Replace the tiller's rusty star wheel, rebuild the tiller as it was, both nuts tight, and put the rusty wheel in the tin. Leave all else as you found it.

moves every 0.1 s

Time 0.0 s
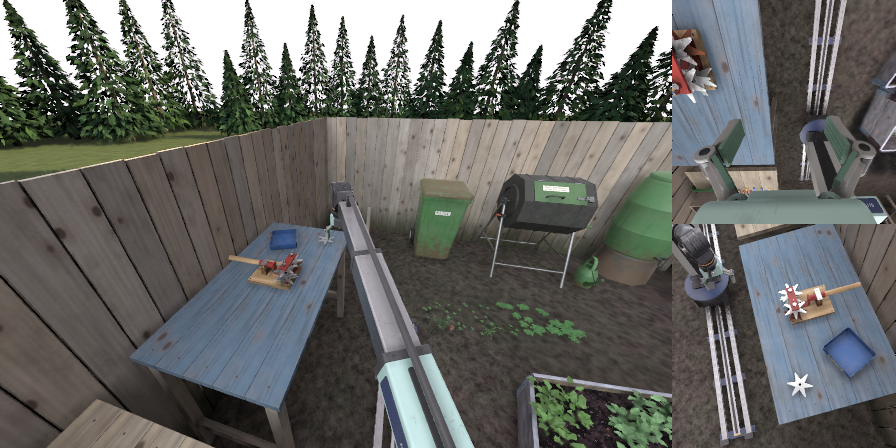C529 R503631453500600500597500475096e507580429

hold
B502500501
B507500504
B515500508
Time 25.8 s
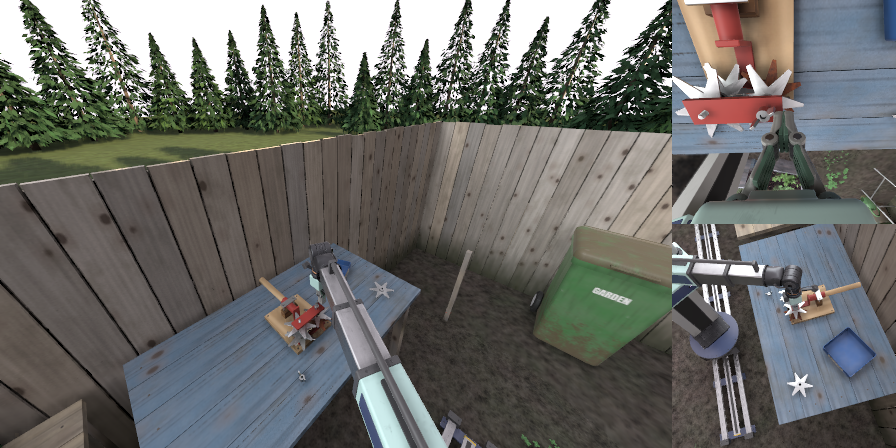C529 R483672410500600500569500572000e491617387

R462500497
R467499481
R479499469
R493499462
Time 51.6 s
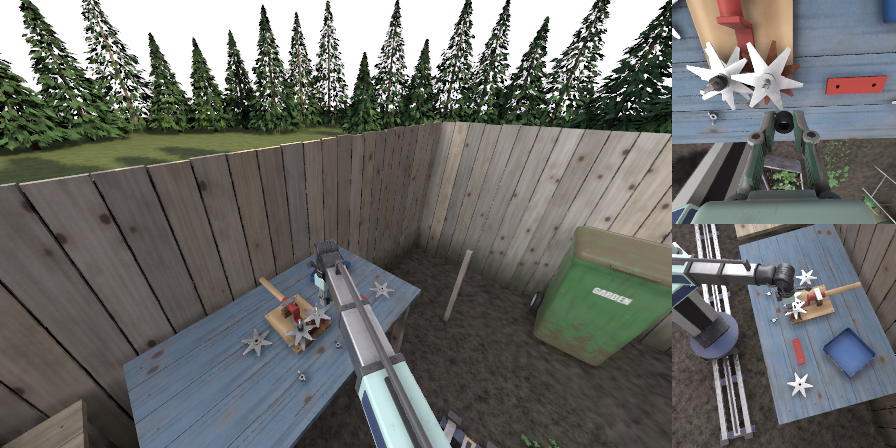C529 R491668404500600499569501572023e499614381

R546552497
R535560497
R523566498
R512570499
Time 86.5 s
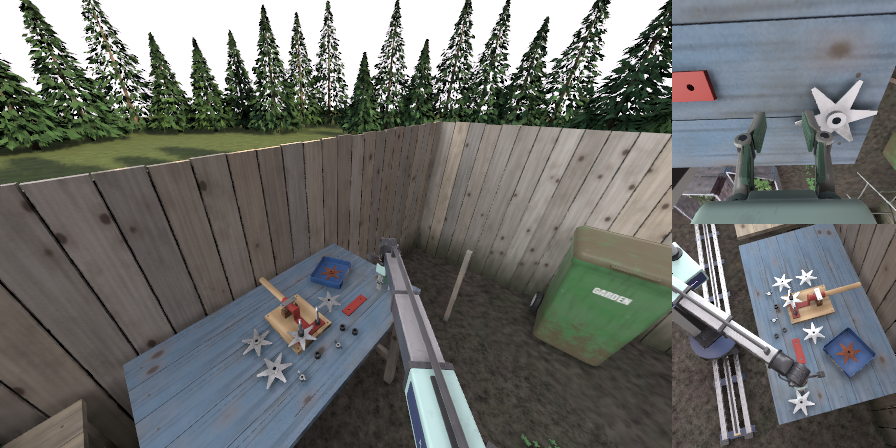C529 R556697457500600500569500572046e555639432

R538476526
R542478529
R536497525
R527516518
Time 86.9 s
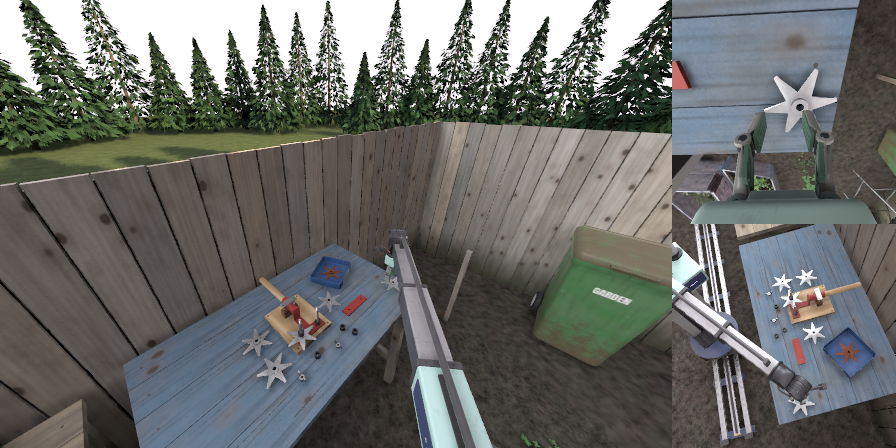C529 R568691465500600500569501572046e566633441

R516532510
R508535505
R503528502
R501518501
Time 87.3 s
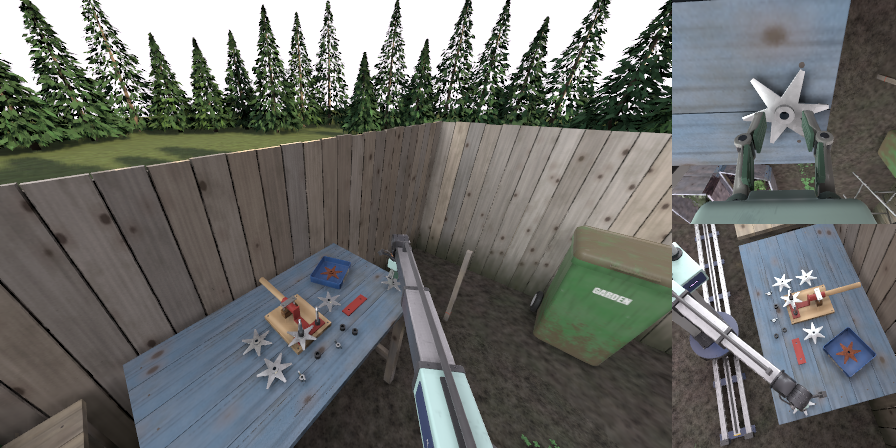C529 R572700468500600499569501572046e569642443

R500509500
hold
hold
R500500500500500500460
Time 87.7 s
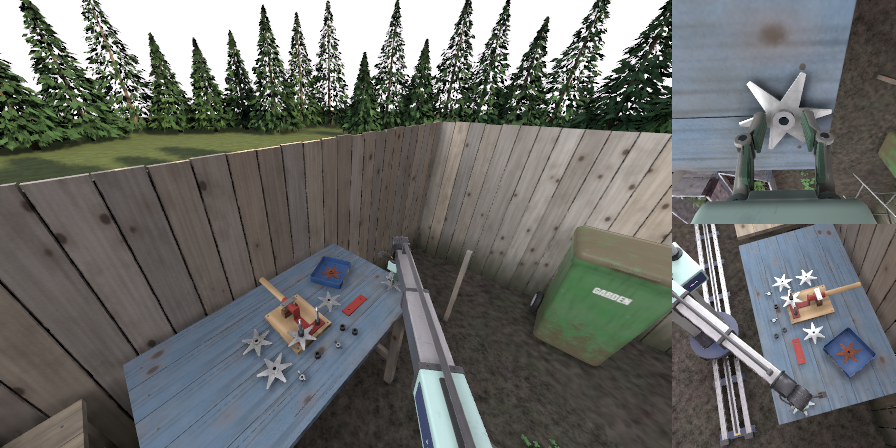C529 R572702468500600500569500572046e569644443

R500500500500500500460
R500500500500500500460
R500500500500500500472
R499497500
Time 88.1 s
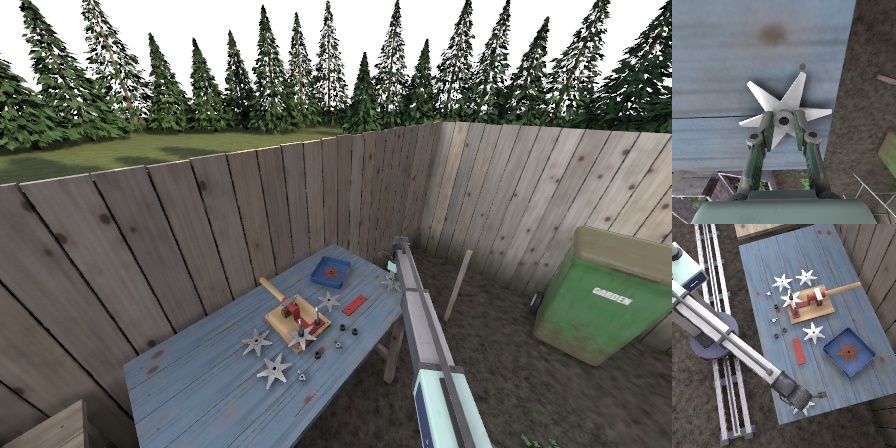C529 R572702468500600500569500572025e569644443

R497478499
R493458496
R481448487500499500500
R467451477500498500500
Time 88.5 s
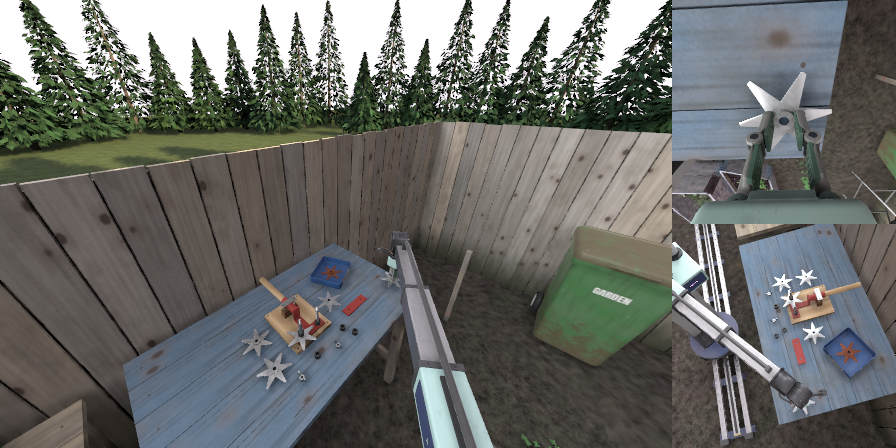C529 R570693467500600500569500572026e567636442

R453464468500497500500
R445474462500497500500
R441481459500497500500
R440484459500497500500
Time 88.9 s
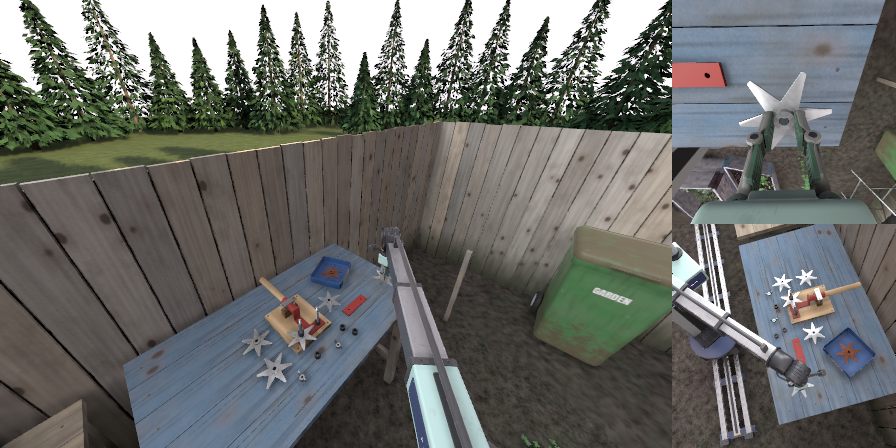C529 R555684456500600500567500574026e554627431

R440485458500497500500
R439486458500497500500
R440486458499497500500
R440486459499497501500
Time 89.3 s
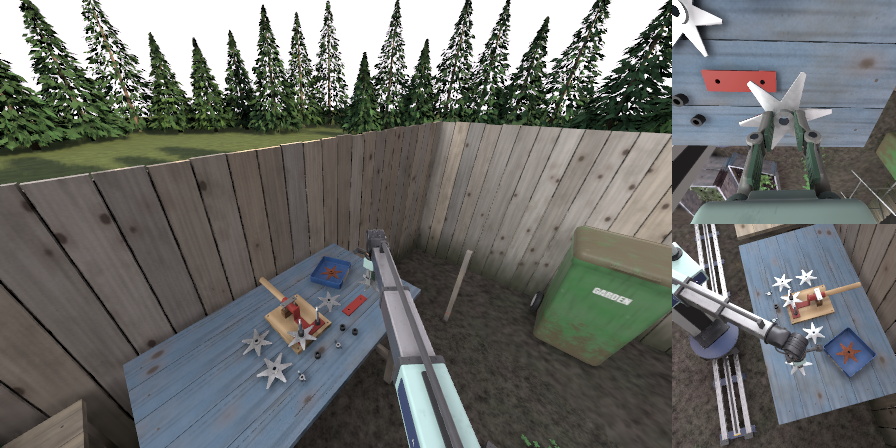C529 R536679443500600500564500576026e537623418

R440485459500497501500
R439485459500497501500
R439485458500497500500
R439486458500497500500
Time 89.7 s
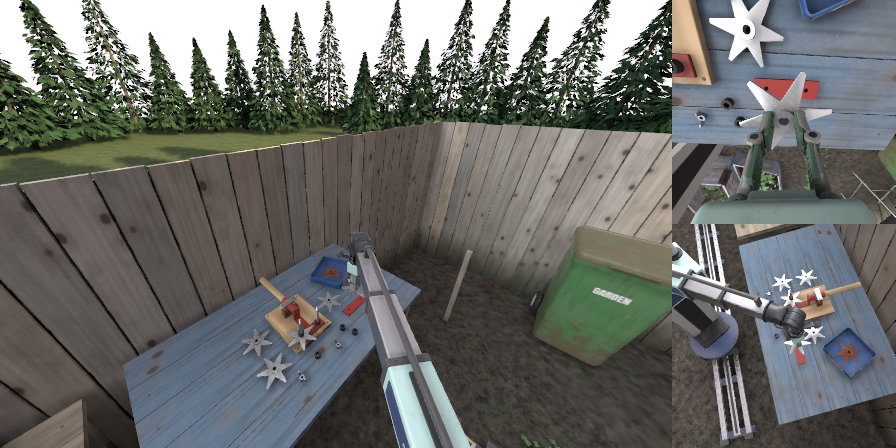C529 R517675431500600500562500579026e521619406

R440486458500497500500
R440486458500497501500
R440485458500497501500
R439487459499497501500
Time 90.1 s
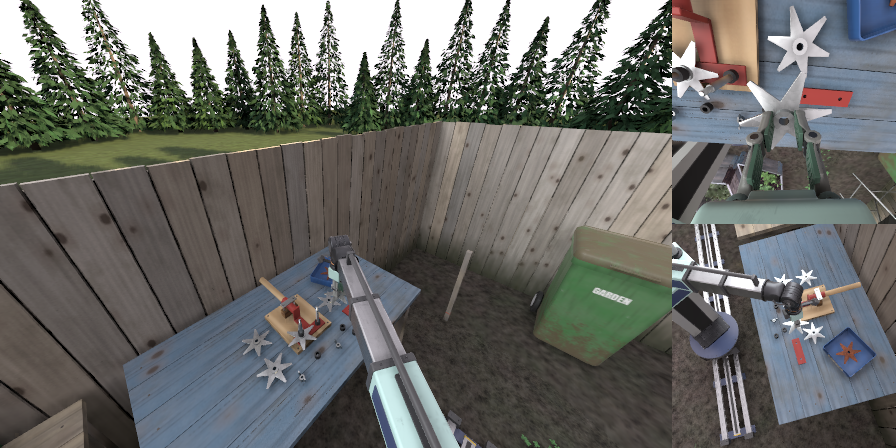C529 R499670418500600500559500580026e505616394

R440491460499497500500
R445496462499497500500
R460499472
hold
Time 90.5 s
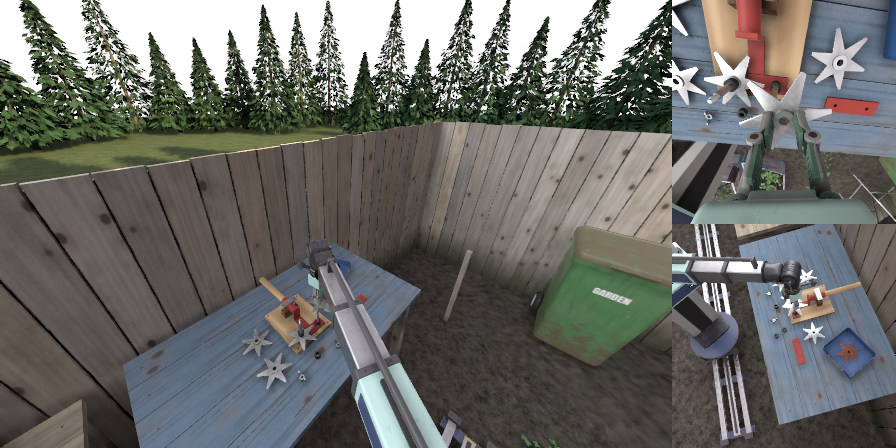C529 R481668406500600500557500582026e490614383

hold
hold
hold
hold
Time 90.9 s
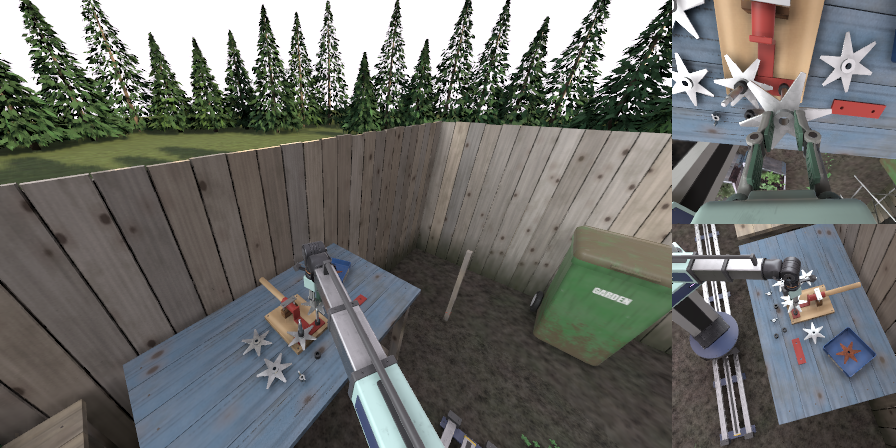C529 R479668405500600499557501582026e488614382

R500505500
R500511500
R500516500
R500519500
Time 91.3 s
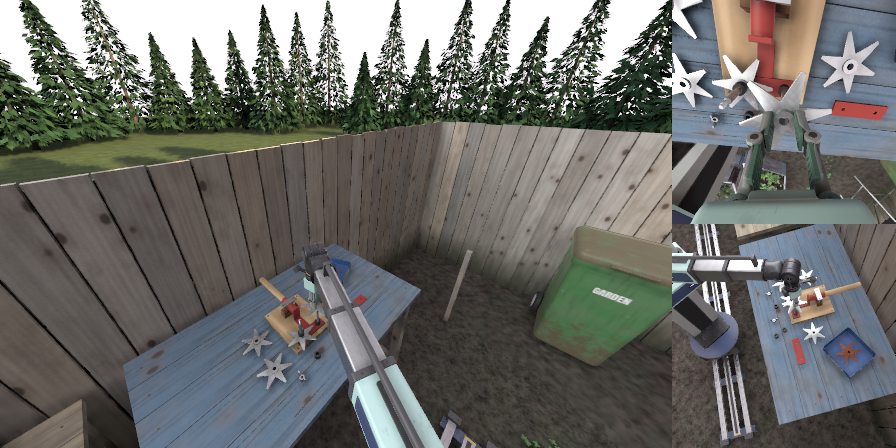C529 R479671405500600499557501582026e488616382

R500519500
R500517500
R500512500
hold
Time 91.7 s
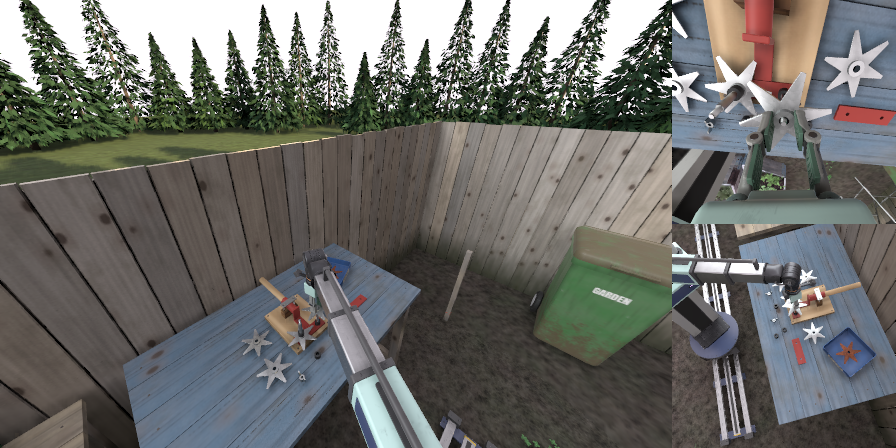C529 R479677405500600499557501582026e488621382

hold
hold
hold
R500513500
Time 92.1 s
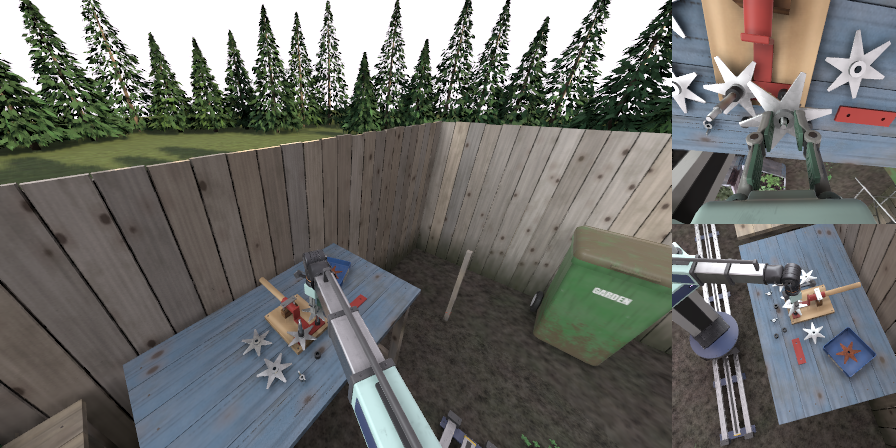C529 R479677405500600499557501582026e488622382

R500526500
R500537500
R500539500
R500531500
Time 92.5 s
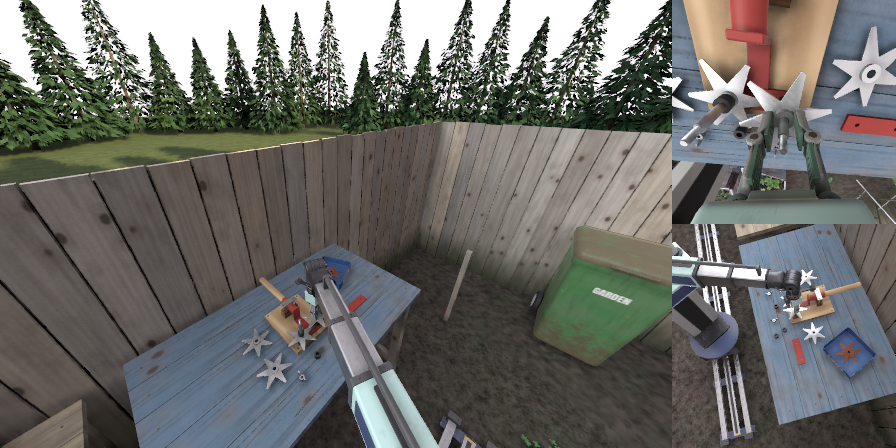C529 R479688405500600499557501582026e488630382

R500520500
hold
hold
hold
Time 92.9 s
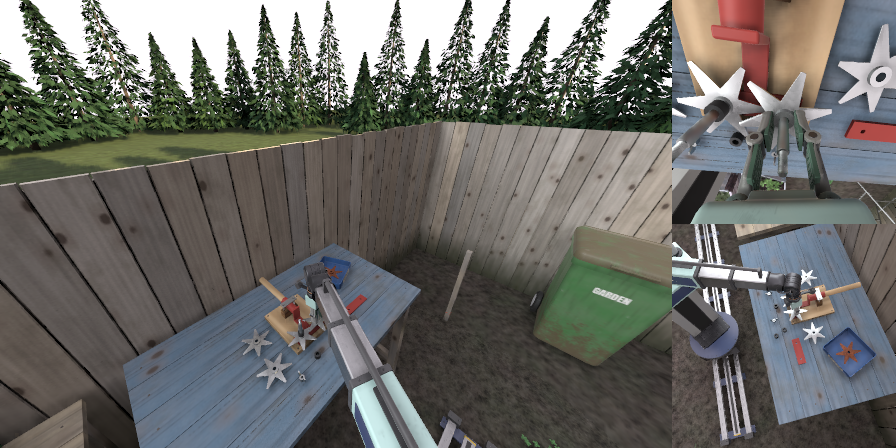C529 R479692405500600499557501582026e488634382

hold
R500500499501499500520
hold
hold
R500500500500500500500
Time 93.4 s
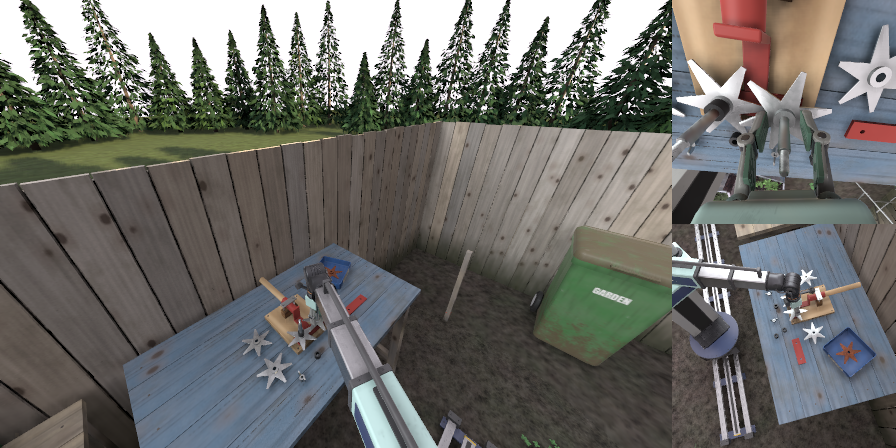C529 R479692405500600500556500583046e488634381

hold
hold
R500497500
R503481500
R509466499500501500500
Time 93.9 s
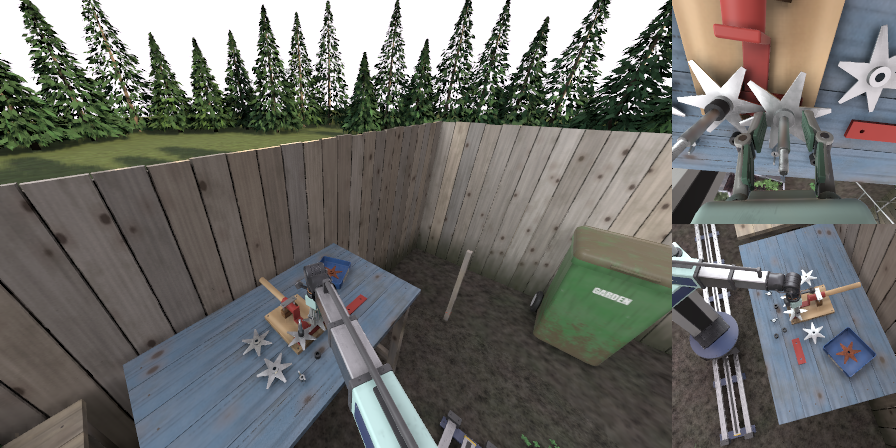C529 R479691405500600500556500583046e488633382

R525468496500503500500
R541483492500505500496
R553504490500507500500
R559517490500508500500
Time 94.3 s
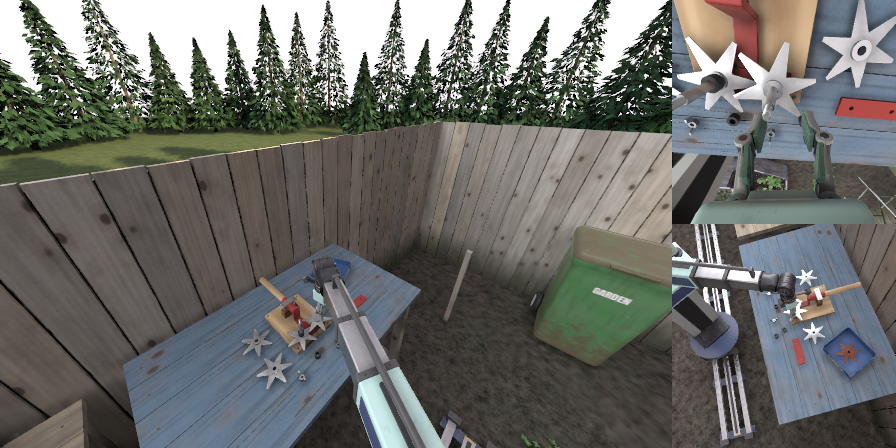C529 R489684403500600500559500580041e497627379

R560524490500508500500
R560527490500507500500
R558529490500507500500
R554529490500507499500
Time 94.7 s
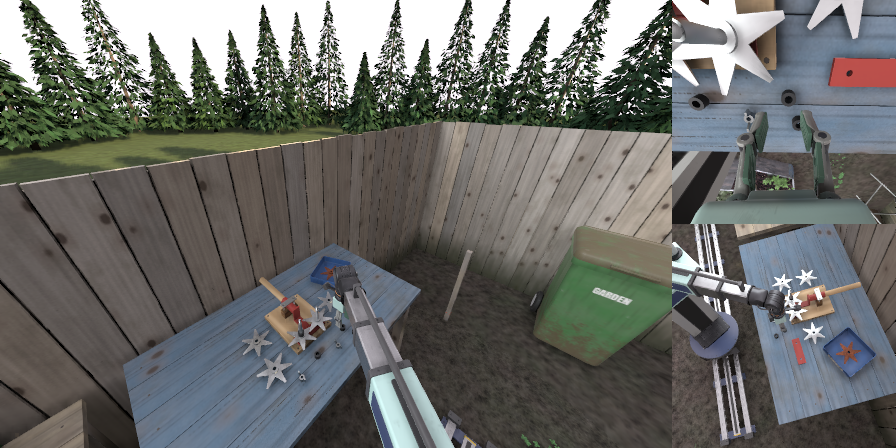C529 R507692400499600500566501575042e513634376

R539522493
hold
R509505498
hold
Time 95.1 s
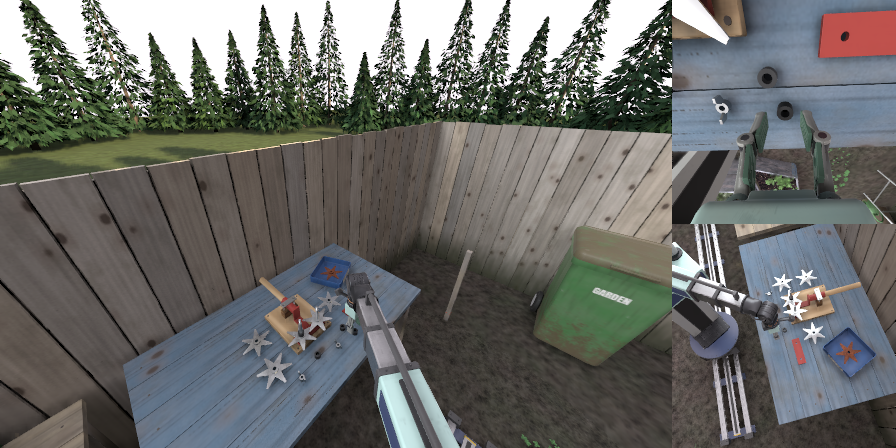C529 R517697398500600500569500572042e521639374

hold
hold
R500513500
R500524500
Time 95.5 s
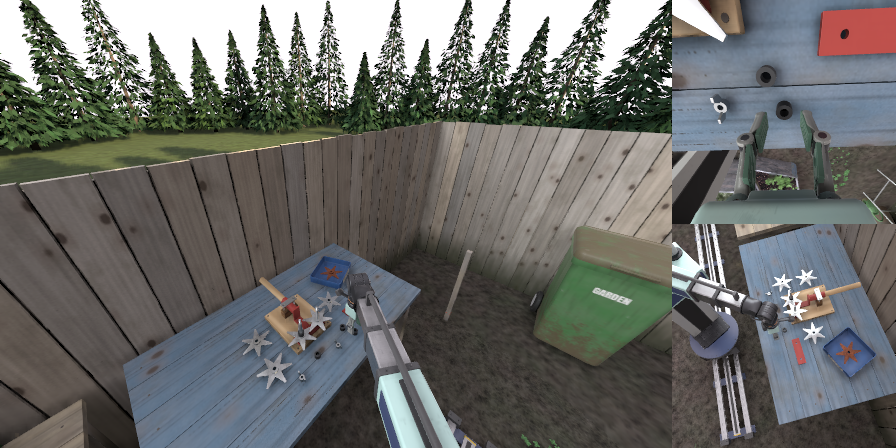C529 R517698398500600500569500572042e522639374

R500526500
R500518500
hold
hold
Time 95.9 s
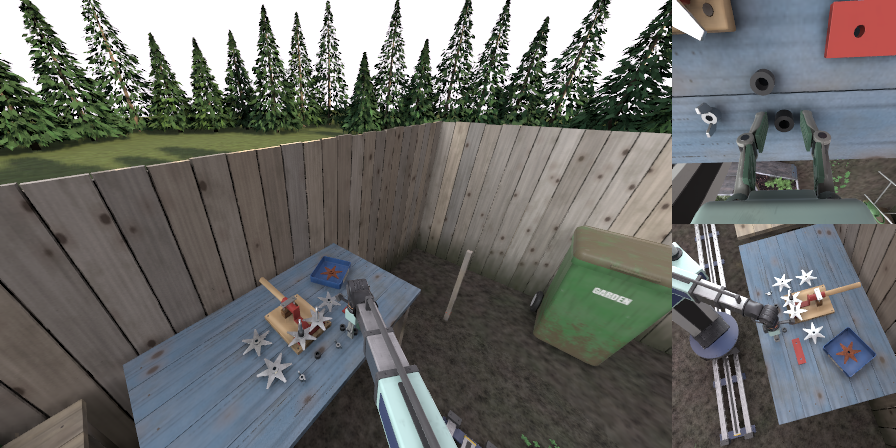C529 R517704398500600500569500572042e522645374

R500501500
R500500500500500500460
hold
hold
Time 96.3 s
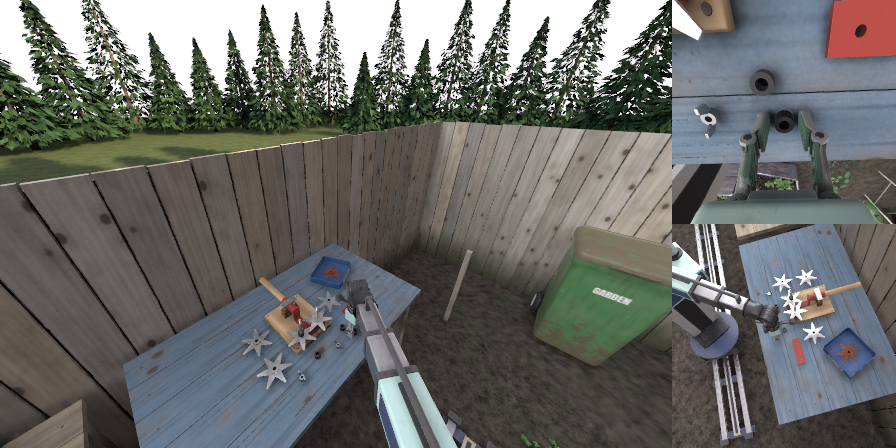C529 R517704398500600500569500572028e522645374

hold
R500497500
R500479500
R500457500
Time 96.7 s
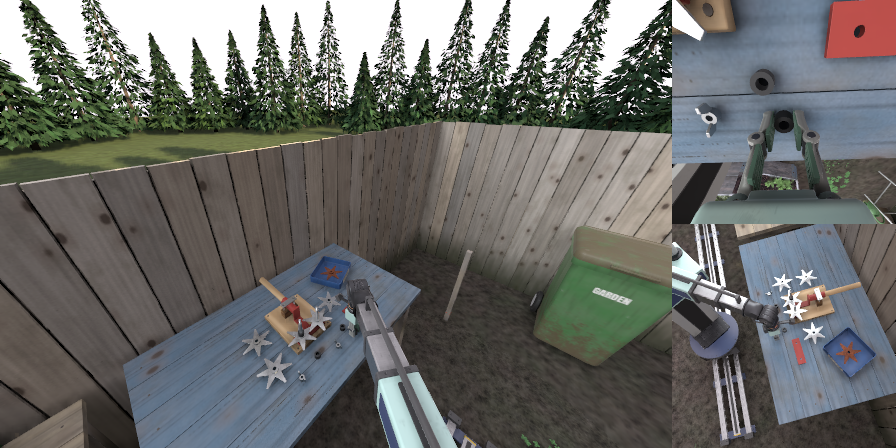C529 R517703398500600500569500572023e522644373

R500440500
R498432501
R487434503
R473441505
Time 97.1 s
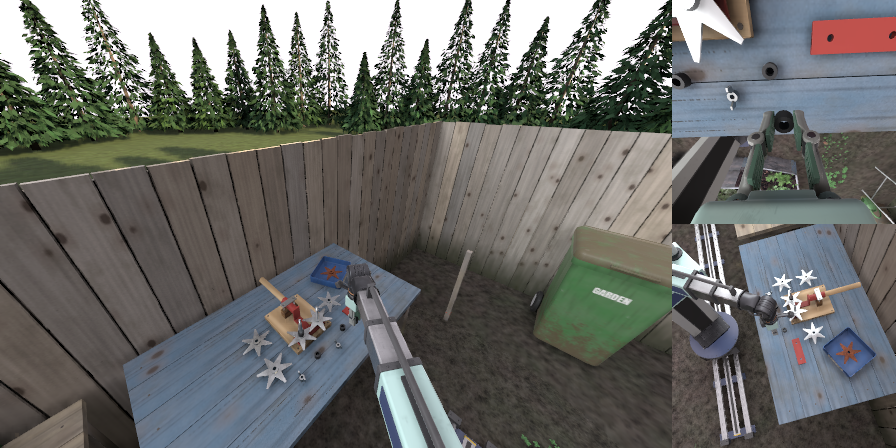C529 R517684398500600500569500572023e521628374

R456455507
R443470510
R435481511
R431487512
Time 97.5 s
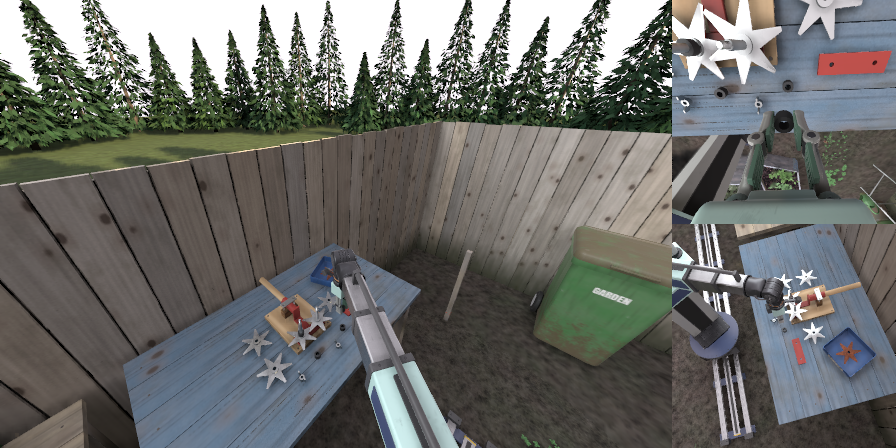C529 R502672401501600500569500572023e508618377

R431493512
R435498511
R453501508
R472502504500500501500
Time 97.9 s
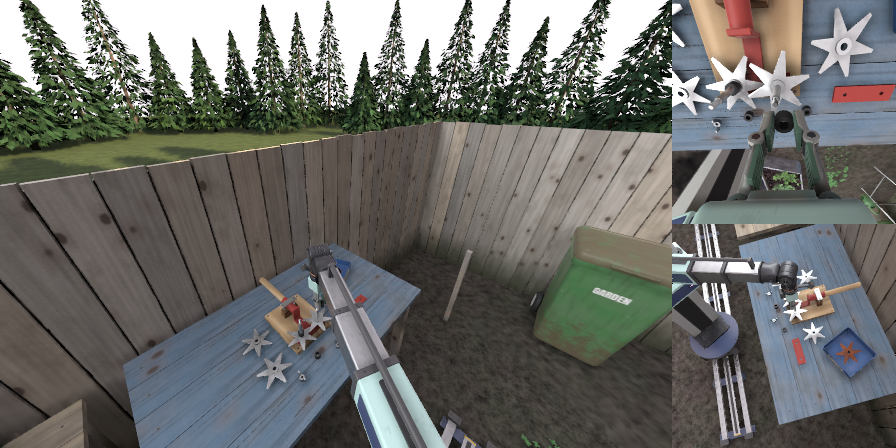C529 R482671404501600500569500572023e490616381

hold
hold
hold
R500500500
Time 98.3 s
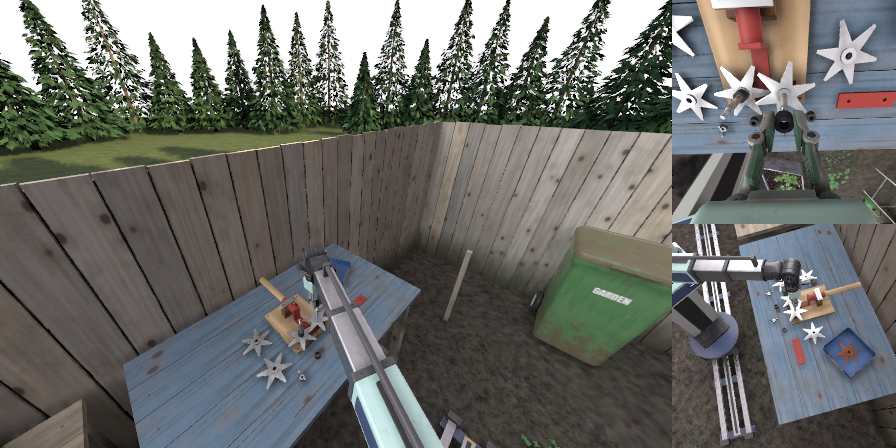C529 R479671405500600500569500572023e488616382

R500501500
R501505500
R501511500
R501516500
R500519500
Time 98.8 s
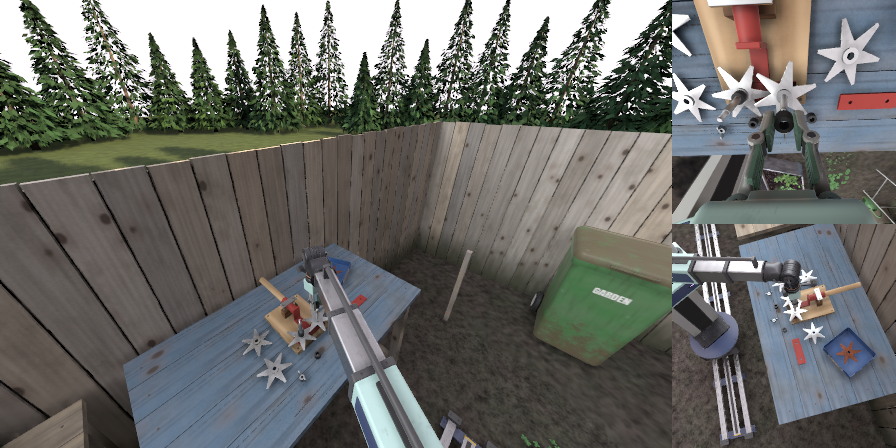C529 R479673405500600500569500572023e488619382

R500519500
R500517500
R500513500
hold
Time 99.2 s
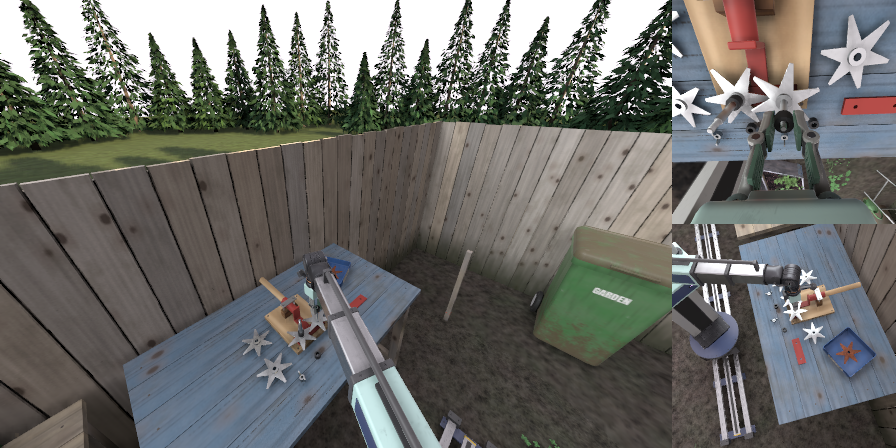C529 R479679405500600500569500572023e488623382

hold
hold
hold
R500509500
R500519500
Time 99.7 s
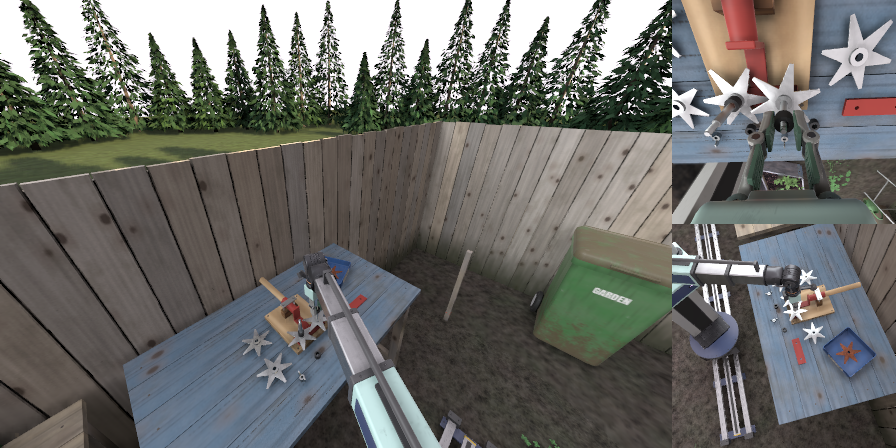C529 R479680405500600500569500572023e488624382

R500527500
R500529500
R500523500
R500515500
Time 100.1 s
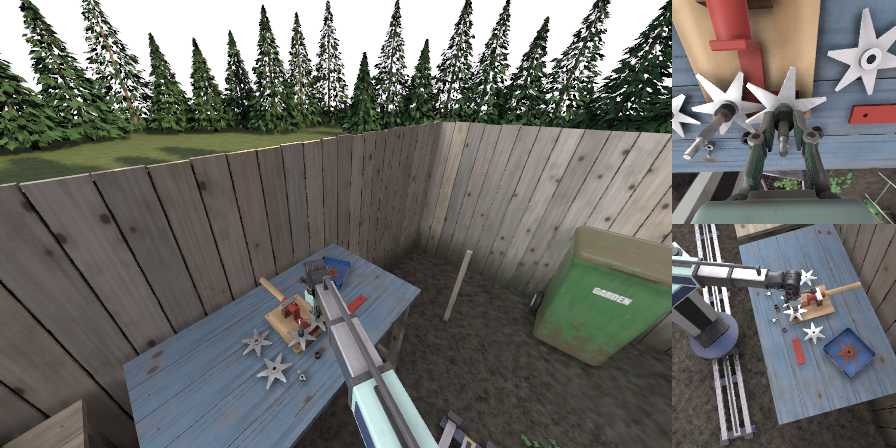C529 R479688405500600500569500572023e488631382

hold
hold
hold
R500501500500500500519
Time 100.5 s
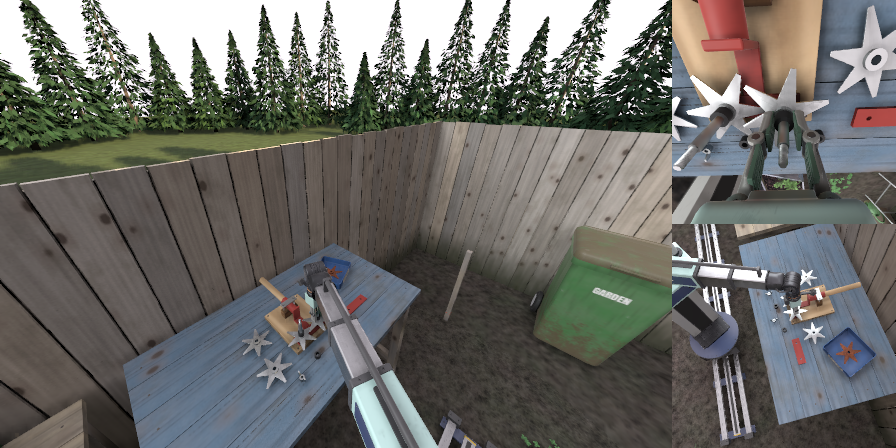C529 R479690405500600500569500572023e488633382

hold
hold
hold
R500496500500500500504
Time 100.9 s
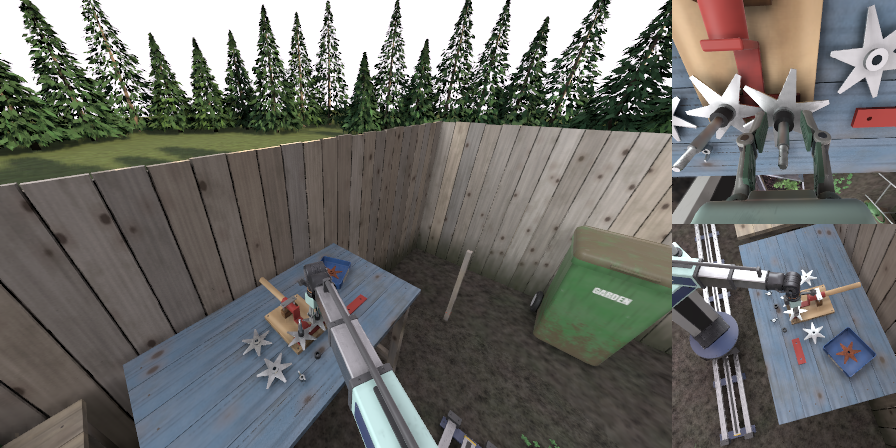C529 R479690405500600500569500572045e488633382

R500478500
R500457500
R499439499
R497434497
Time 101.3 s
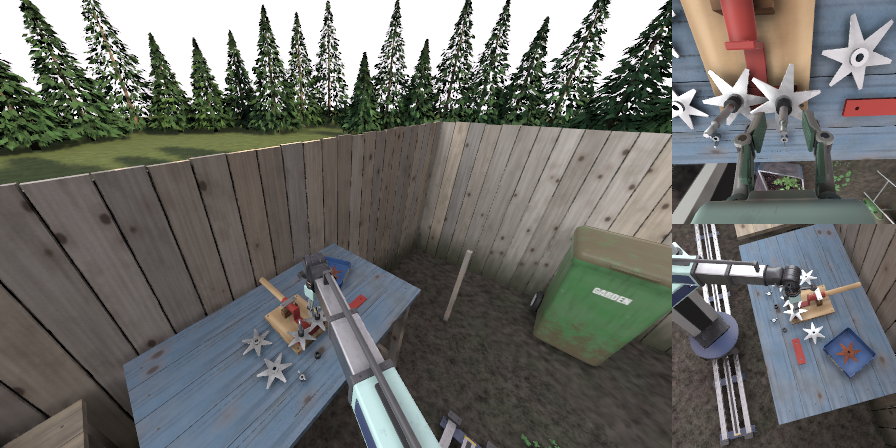C529 R479678405500600500569500572046e488624382

R488444485
R478460472
R467483458
R461501451
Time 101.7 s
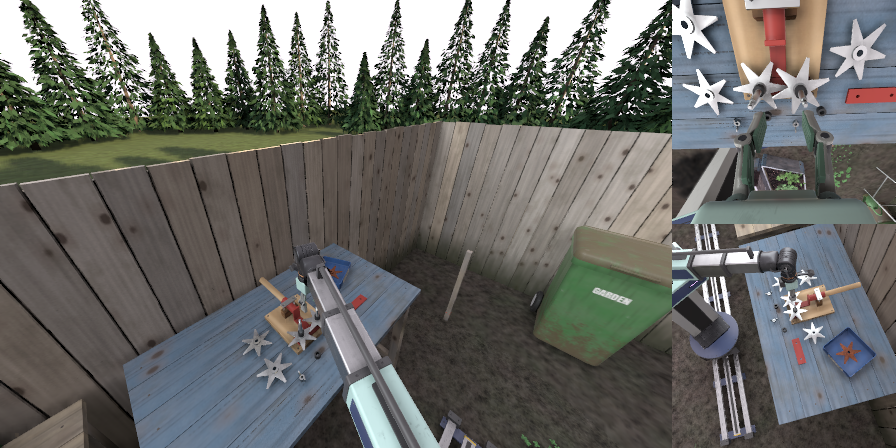C529 R472666397500600500569500572046e484612376

R458514447
R457519446
R457520445
R457521446
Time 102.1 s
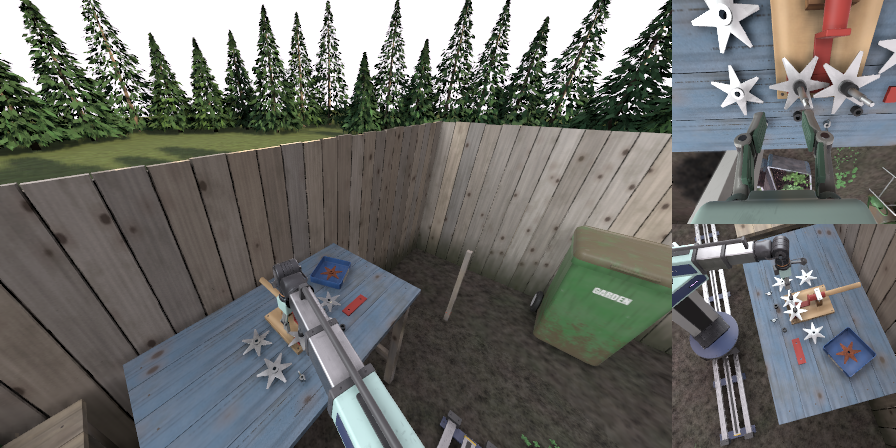C529 R459671380500600500569500572046e473616360

R458523446
R460527449
R466537457
R474547467
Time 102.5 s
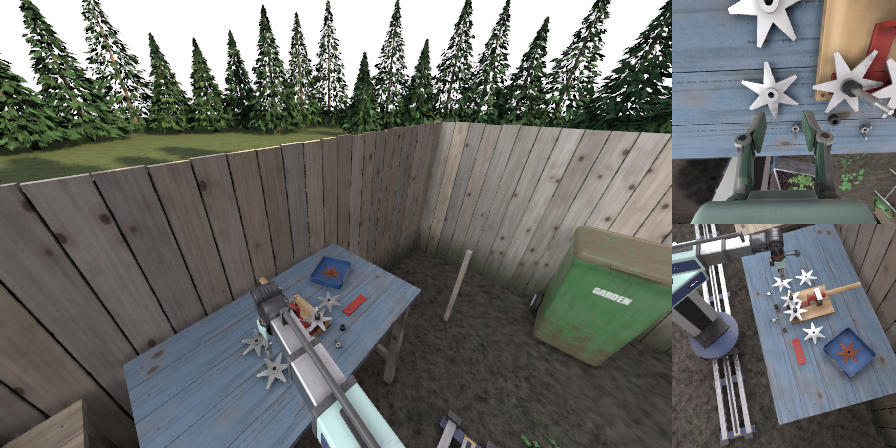C529 R447680365500600500569500572046e463623346

R484555480
R492555489
R497541496
hold
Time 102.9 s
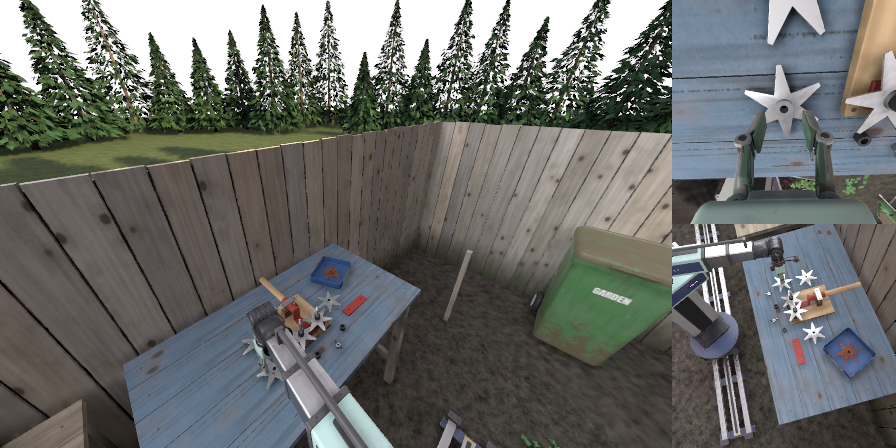C529 R444696361500600500569500572046e460637342

hold
hold
hold
hold
R500509500
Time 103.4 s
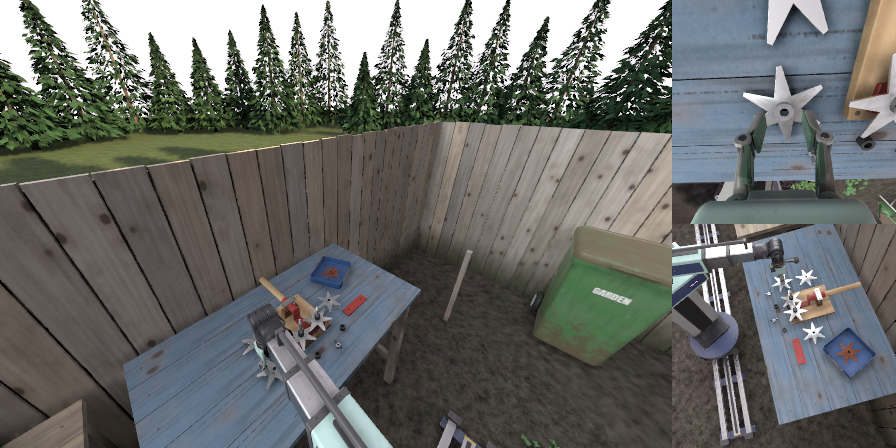C529 R444697361500600500569500572046e460639342

R500517500
R500519500
R500514500
hold
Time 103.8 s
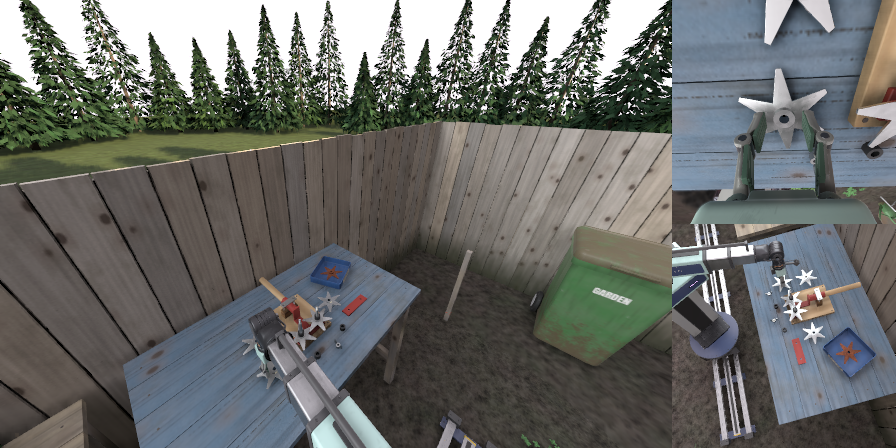C529 R444702361500600500569500572046e460643342

hold
hold
R500500500500500500460
R500500500500500500460
